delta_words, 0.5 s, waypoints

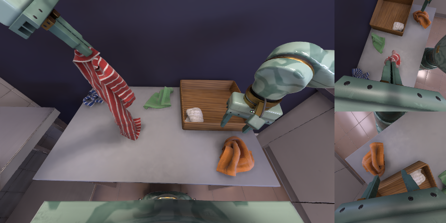R 227 328 193, 0 100 -1, -94 0 35, 60. L -199 120 287, 40 89 22, 8 21 -97, 2. Base. Head 0 52. Camera 1337, 0 79 62, 100 0 0

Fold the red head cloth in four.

R right 0 L right 0 tipaway 0 close 1 E501500
